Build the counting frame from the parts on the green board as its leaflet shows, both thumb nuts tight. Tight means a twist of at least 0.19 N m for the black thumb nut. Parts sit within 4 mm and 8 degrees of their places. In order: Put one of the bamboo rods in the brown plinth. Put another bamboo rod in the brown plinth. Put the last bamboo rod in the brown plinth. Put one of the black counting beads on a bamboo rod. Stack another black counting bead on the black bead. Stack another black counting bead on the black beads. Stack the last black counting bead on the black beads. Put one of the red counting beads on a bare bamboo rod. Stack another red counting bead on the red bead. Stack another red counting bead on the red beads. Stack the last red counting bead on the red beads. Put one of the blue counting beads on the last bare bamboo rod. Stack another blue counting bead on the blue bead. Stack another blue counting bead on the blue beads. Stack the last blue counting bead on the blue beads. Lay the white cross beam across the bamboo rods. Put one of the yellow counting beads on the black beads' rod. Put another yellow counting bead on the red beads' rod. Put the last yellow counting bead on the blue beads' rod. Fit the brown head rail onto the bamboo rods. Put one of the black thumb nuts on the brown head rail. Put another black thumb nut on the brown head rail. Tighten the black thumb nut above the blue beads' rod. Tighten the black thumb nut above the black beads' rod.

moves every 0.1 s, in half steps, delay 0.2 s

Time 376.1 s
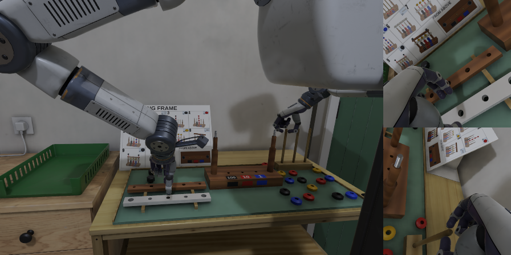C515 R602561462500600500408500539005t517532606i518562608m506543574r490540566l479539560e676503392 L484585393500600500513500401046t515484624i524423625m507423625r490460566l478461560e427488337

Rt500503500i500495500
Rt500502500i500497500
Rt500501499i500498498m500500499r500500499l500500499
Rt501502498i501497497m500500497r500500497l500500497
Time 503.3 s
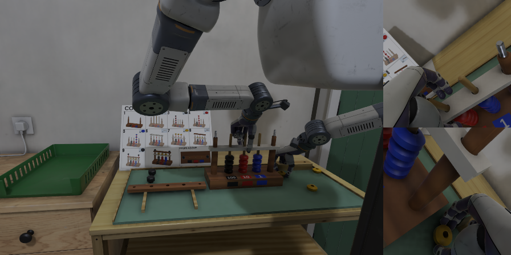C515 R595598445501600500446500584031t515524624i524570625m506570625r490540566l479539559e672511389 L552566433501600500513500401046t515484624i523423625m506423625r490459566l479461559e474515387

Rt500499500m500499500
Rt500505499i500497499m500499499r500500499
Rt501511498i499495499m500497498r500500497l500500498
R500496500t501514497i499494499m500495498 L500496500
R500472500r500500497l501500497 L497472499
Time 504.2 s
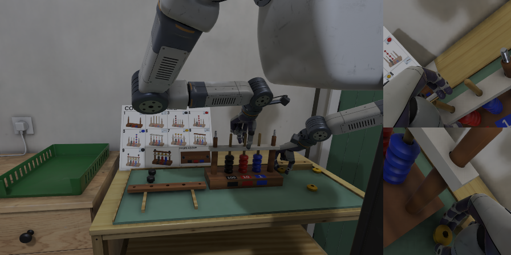C515 R595590445501600500447500585026t515526624i524567626m506566625r490540562l479539556e676506389 L551559433501600500513500401046t515484624i523423625m506423625r490459566l479461560e471511388

R497384499r500500497l500500498 L396498486e410470448
R493386499498502501500 L390526484e410474433
R484386499 L390538484e412472425
R467394496500502500500t501513497r499501499l500501498 L393544481e421472420
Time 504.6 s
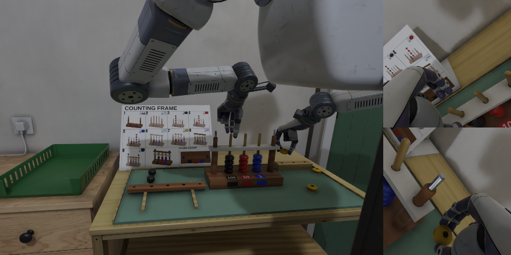C515 R595571445500600501448500585026t515525624i524567626m506566625r491540559l479539554e681499390 L536553431501600500513500401046t515484624i523423625m506423625r490459566l479461560e458506383

R446406493500504500500 L394546478501500502500e430470420
R420426490 L398550472e437468420
R401450488499504498500r500501499l500501499 L401554466
R389472487e408530567 L405558459
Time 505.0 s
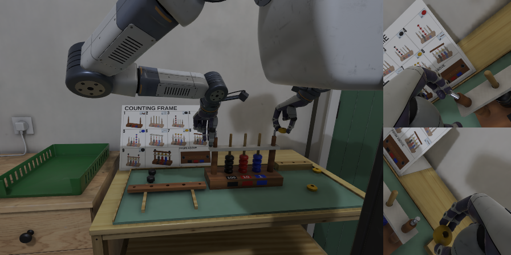C515 R589549444500600501449499586026t515525624i524567626m506566625r490541557l479541552e680493395 L515561427500600500513500401046t515484624i523423625m506423625r490459566l479461560e442500367

R387488486500504500500e398532560 L411560454
R384498485r500502499e392534552 L414562451
R387504481500502500500e389534542 L421560452
R389510473500502500500e389532532 L439560461
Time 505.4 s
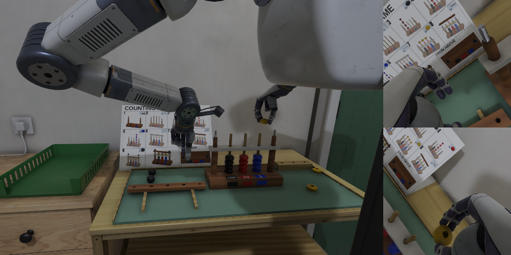C515 R565542441500600500452500588026t515525624i524567626m506566625r490542556l478542551e658500410 L493574418500600500513500401046t515484624i523423625m506423625r490459566l479461560e431493349

R396518464500504500500e394532520 L460554473
R414524459 L480536487
R437524462
R467514478
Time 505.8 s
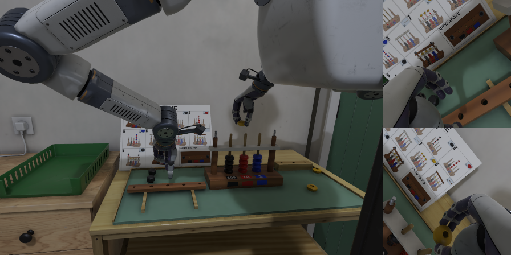C515 R543544435500600500453500588026t515525624i524567626m506566625r490543556l478542551e637506415 L482585411500600500513500401046t515484624i523423625m506423625r490459566l479461560e430492343

R489506490
hold
hold
hold
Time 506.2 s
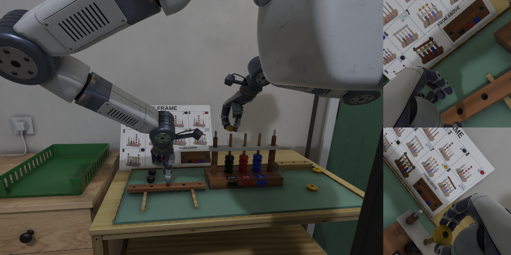C515 R537547431500600500454500589026t515525624i524567626m506566625r490543556l478542551e632509414 L482586411500600500513500401046t515484624i523423625m506423625r490459566l479461560e430492343

R501506502
R503512501
R503520501
R502524499
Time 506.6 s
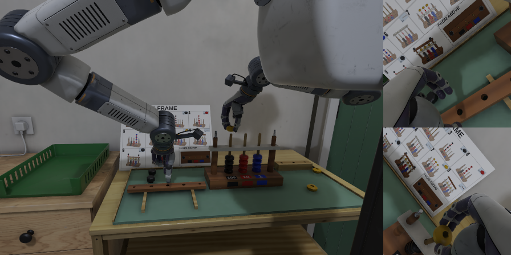C515 R537547431500600500453500589026t515525624i524567626m506566625r490543556l478542551e632509414 L482586411500600500513500401046t515484624i523423625m506423625r490459566l479461560e430492343

R502536499
R500548500
R501552502e503514488
R500548500t501510498i499494499m500496499e502512490
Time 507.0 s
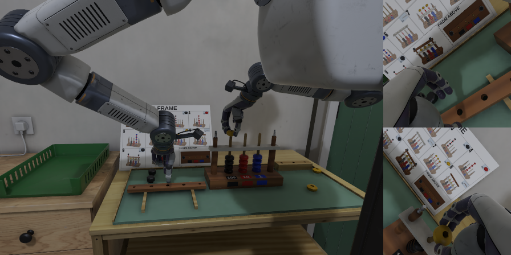C515 R538552431500600500453500588026t515525624i524567626m506566625r490543556l478542551e633511413 L482586411500600500513500401046t515484624i523423625m506423625r490459566l479461560e430492343

R502532499t500503500i500498500m500499500
R500516500t500499500i500501500m500501500
R501504502t500497500i500503500m500503500
R500502500t500495500i500505500m500505500
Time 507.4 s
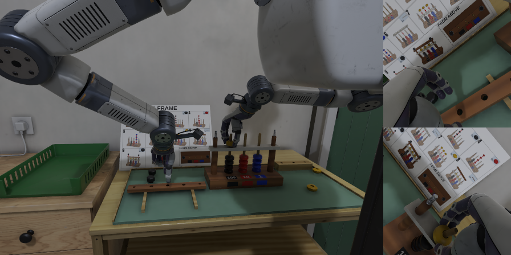C515 R538562431500600500453500589028t515524625i524568626m506567625r490543556l478542551e633514410 L482586411500600500513500401046t515484624i523423625m506423625r490459566l479461560e430492343

Rt500492500i500509500m500509500r500498504l500499504
Rt500495500i500507500l500499503
Rr500498507l501498505
Rr500500504l500500503
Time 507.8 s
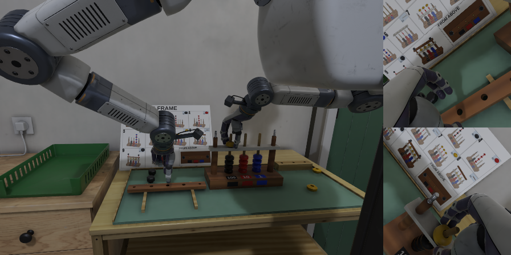C515 R538562431500600500453500589041t515518625i524575626m506574625r490542558l478541553e633514410 L482586411500600500513500401046t515484624i523423625m506423625r490459566l479461560e430492343

R500484500r500500504l500500503
R500458500500496500500l500500502
R507432497500492500500r500500502
R520416486500488500500r500500502l500500501e524462522
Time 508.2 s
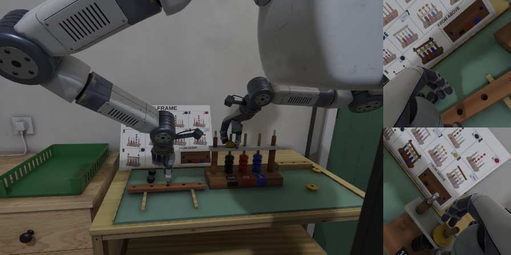C515 R538560431500600500453500588045t515517624i524577626m506577625r490541564l478540557e634513411 L482586411500600500513500401046t515484624i523423625m506423625r490459566l479461560e430492343

R542432468500482500500l501500501e548466512
R565470451500476500500i500499500r500499501e576476492
R581512443499474498500e597490471
R588536444500476500500l500499501e605492456
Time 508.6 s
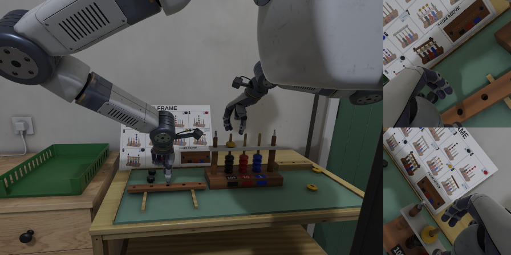C515 R543547427500600501445499583045t515517624i524577626m506577625r490541566l479540558e643507413 L482586411500600500513500401046t515484624i523423625m506423625r490459566l479461560e430492343

R591550454498476501500
R593556468498476501500
R593560482497478499500
R595562494499478498500
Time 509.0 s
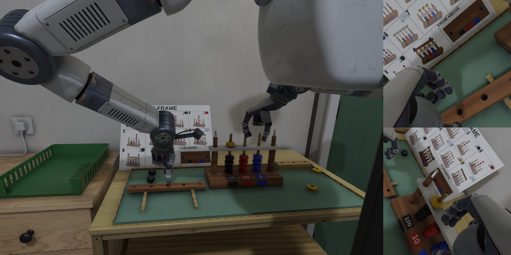C515 R561554417500600501431500573045t515517624i524576626m506577625r490540566l479539559e664504403 L482586411500600500513500401046t515484624i523423625m506423625r490459566l479461560e430492343

R594562501500478500500
R596564505500478500500e571448454
R594564506500478500500
R595562508500478500500
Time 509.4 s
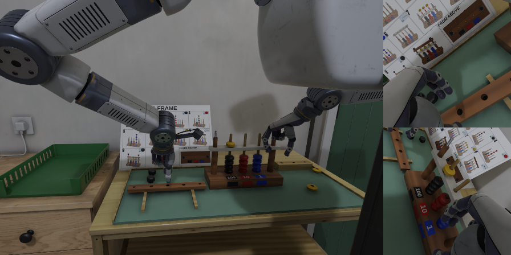C515 R580566416500600500421500561045t515517624i524576626m506577625r490540566l479539559e681496392 L482586411500600500513500401046t515484624i523423625m506423625r490459566l479461560e430492343

R594562506498478501500
R594562506498478501500
R588558507500480500500
R571548505500482500500
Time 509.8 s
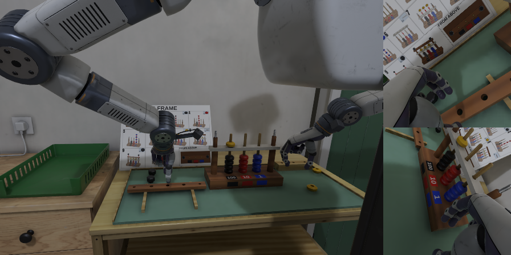C515 R596577417500600500413500549045t515517624i524576626m506577625r490540566l479539559e688489387 L482586411500600500513500401046t515484624i523423625m506423625r490459566l479461560e430492343

R546532504500488500500
R521514503
R506504499
hold
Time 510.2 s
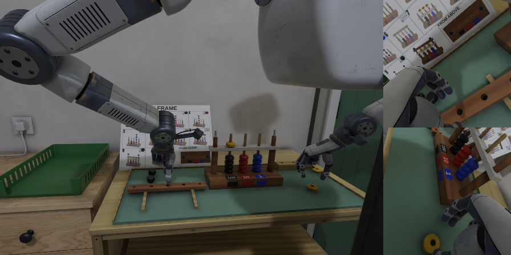C515 R611587418500600501408500539045t515517624i524576626m506577625r490540566l479539559e690483388 L482586411500600500513500401046t515484624i523423625m506423625r490459566l479461560e430492343

hold
R499520498
R497540499t500501500i500498500
R497552499i500499499m500499500
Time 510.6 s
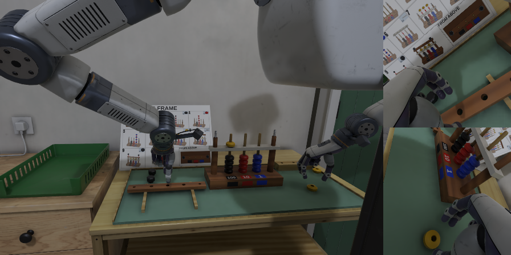C515 R612588418500600500408500538045t515517624i524576626m506577625r490540566l479539559e690483388 L482586411500600500513500401046t515484624i523423625m506423625r490459566l479461560e430492343

R501546502t500505500i500494499m500495500
R500532500t500505500i500494500
Rt500505500i500496500m500495500
R500504500t500504500i500496500m500495500
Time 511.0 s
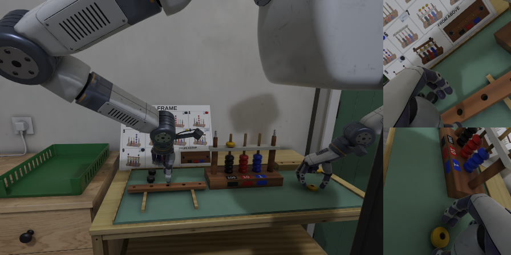C515 R612597418500600500408500538038t515520624i524572625m506574625r490540566l479539559e686490389 L482586411500600500513500401046t515484624i523423625m506423625r490459566l479461560e430492343

Rt500504500i500495500m500495500
Rt500504500m500495500
Rt501500500i500501500m500495500
Rt500503499i499498499m500499499
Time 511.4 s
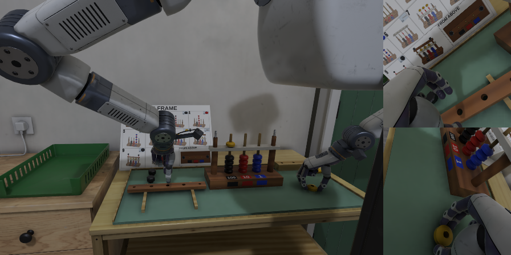C515 R612598418500600500408500538030t515524625i524568625m506568625r490540566l479539559e686490389 L482586411500600500513500401046t515484624i523423625m506423625r490459566l479461560e430492343

Rt501509498i499496499m500498499r500500498l500501499
Rt500514497i499494499m500497498r500500497l501500497
R488490499t500510498i500495499r500500497l501501497
R470470499500504500500r500500497
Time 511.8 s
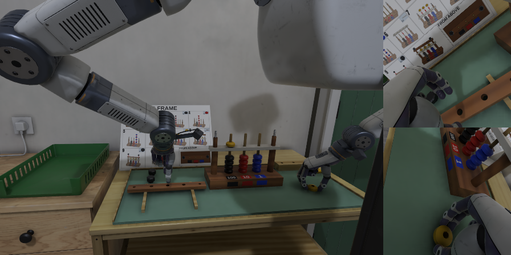C515 R612598418500600500408500538028t515524624i524567625m506567625r490540566l479539559e686490389 L482586411500600500513500401046t515484624i523423625m506423625r490459566l479461560e430492343

R449450496500506500500t501509498i499494499m500496499r500500497l501500498
R432436493500508500500r500500497l500500498
R421426494500508500500t501510498r500500497l500500498
R420422494500510500500r500500497l500500498e487512511
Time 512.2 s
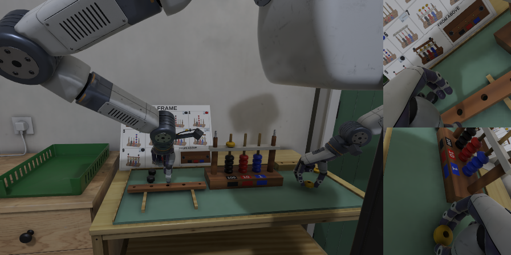C515 R605591417500600500409500541027t515525624i524567626m506567625r490540561l479540555e687492386 L482586411500600500513500401046t515484624i523423625m506423625r490459566l479461560e430492343

R418422495500510500500l500501498e480512523
R420424499500510500500m500495498r500501498l500501498
R419424506500510500500t502512497i499493498
R420426514500510500500l500501499
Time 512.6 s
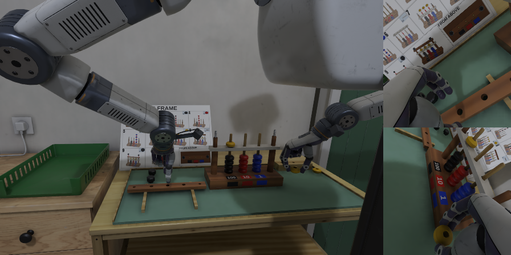C515 R589576416500600500412500547027t514525624i524567626m506567625r491540558l479540553e683494390 L482586411500600500513500401046t515484624i523423625m506423625r490459566l479461560e430492343

R420426523500508500500r499501499l500501499
R424428535500508500500
R425430543500510500500r499501499
R423432548500510500500r500502499e431492564
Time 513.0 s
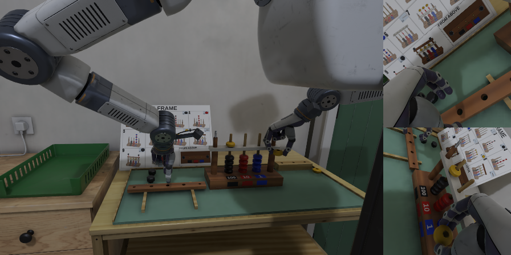C515 R575563419500600500415500552026t515525624i524567625m506567625r490541557l478541552e676497397 L482586411500600500513500401046t515484624i523423625m506423625r490459566l479461560e430492343

R426436549500510500500
R431442546500508500500
R446464535500508500500
R465498524
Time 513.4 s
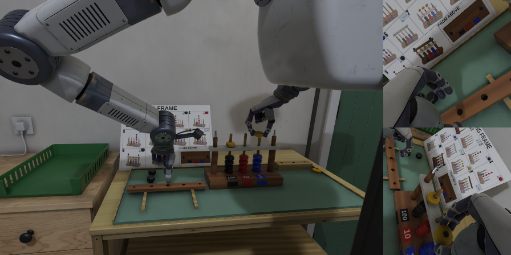C515 R560549428500600500418500558026t515525624i524567625m506567625r490543556l478542551e663496409 L482586411500600500513500401046t515484624i523423625m506423625r490459566l479461560e430492343

R484518512
hold
R500504500501500502500
hold
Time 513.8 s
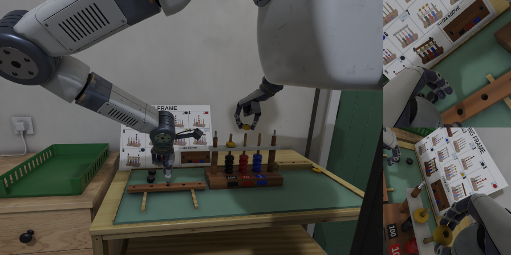C515 R551546433501600500420501560026t515525624i524567625m506567625r490543556l478542551e654497414 L482586411500600500513500401046t515484624i523423625m506423625r490459566l479461560e430492343

hold
R498506501
R500514500
R499520498
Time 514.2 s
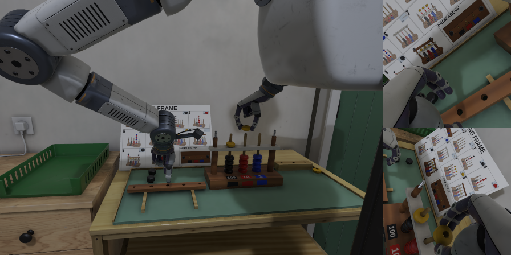C515 R551547433500600500420500560026t515525624i524567625m506567625r490543556l478542551e654497414 L482586411500600500513500401046t515484624i523423625m506423625r490459566l479461560e430492343

R500524500
R500536500
R500548500
R499554498
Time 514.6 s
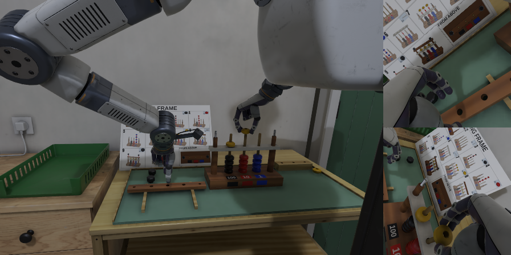C515 R551550433500600500420500560026t515525624i524567625m506567625r490543556l478542551e654499413 L482586411500600500513500401046t515484624i523423625m506423625r490459566l479461560e430492343

R500548500t500509498i500494499m500496499e496518491
R502532499t500503500i500498500m500499500e497508495
R500516500t500499500i500501500m500501500
Rt500497500i499503500m500503500
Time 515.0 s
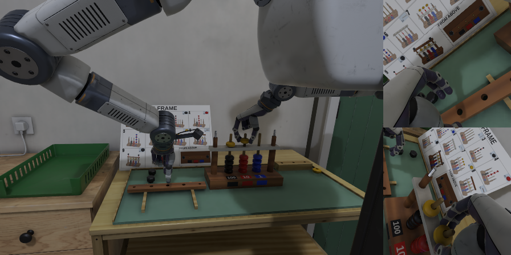C515 R551560433500600500420500560026t515525624i524567626m506567625r490543556l478542551e653503411 L482586411500600500513500401046t515484624i523423625m506423625r490459566l479461560e430492343

Rt500495500i499505500m500505500
Rt500492500i500509500m500509500r500498504l501498502
Rt500495500m500507500r500499504l500498505
Ri500504500r500498507l501498505
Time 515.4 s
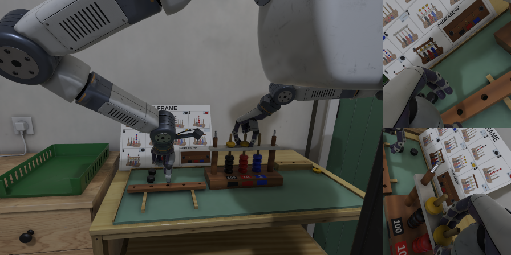C515 R551562433500600500420500560035t515521624i523571626m506571625r490543556l478542551e653504410 L482586411500600500513500401046t515484624i523423625m506423625r490459566l479461560e430492343

Rl500499502
R503482501r500500503l500500502
R507454501499498498500r500500502l500500502
R524428508499492498500r500500502
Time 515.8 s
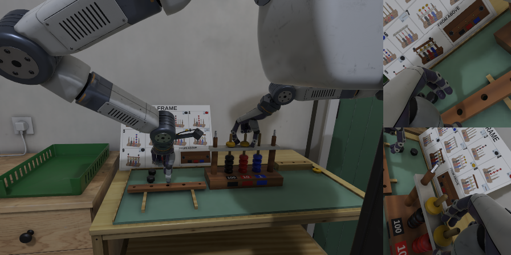C515 R551562433500600500420500560045t515517624i523577626m507577625r490540563l479539556e654503410 L482586411500600500513500401046t515484624i523423625m506423625r490459566l479461560e430492343

R550416516499484498500l501500502
R578428524499478498500r500500501
R600454532498474496500r500500501
R612482535498474496500l500500501
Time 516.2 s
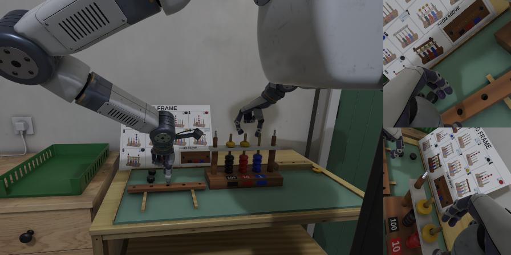C515 R558548435501600500416501554045t515517624i523577626m507577625r490540565l479539559e663492411 L482586411500600500513500401046t515484624i523423625m506423625r490459566l479461560e430492343

R617502535498474496500e577448456
R613520532498474496500e565460455
R611534531498472496500e551474458
R607550528498472496500e537490462
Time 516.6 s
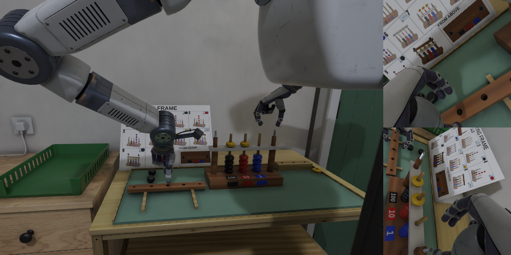C515 R577545441503600500409503541045t515517624i523577626m506577625r490540566l479539559e675483405 L482586411500600500513500401046t515484624i523423625m506423625r490459566l479461560e430492343

R603564524498474496500e528502466
R596574520498474496500e516512477
R593578517498474496500
R590580516500474496500
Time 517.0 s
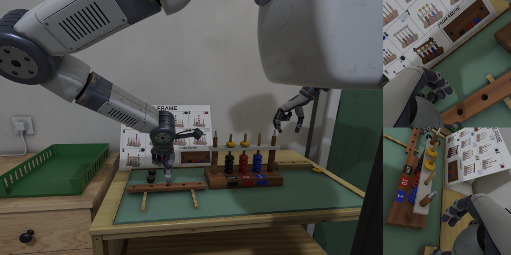C515 R599554447506600500403506523045t515517624i523577626m506577625r490540566l479539560e683480398 L482586411500600500513500401046t515484624i523423625m506423625r490459566l479461560e430492343

R590580516500474496500
R590580516500474496500
R590580516499474498500
R583574515499476498500
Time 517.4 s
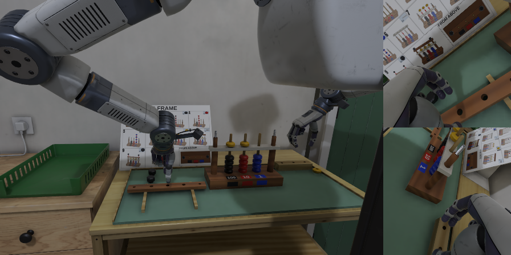C515 R618570450508600500401508506045t515517624i523577626m506577625r490540566l479539560e684485395 L482586411500600500513500401046t515484624i523423625m506423625r490459566l479461560e430492343

R569562513501480497500
R547542510501486497500
R524522504 L500500500
hold
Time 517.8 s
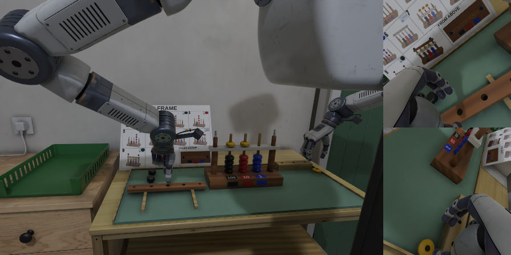C515 R634584453509600501401509490045t515517624i523577626m506577625r490540566l479539560e681492395 L482586411500600500513500401046t515484624i523423625m506423625r490459566l479461560e430492343

hold
hold
R498518501e491504509
R499538503t500501500i500498500
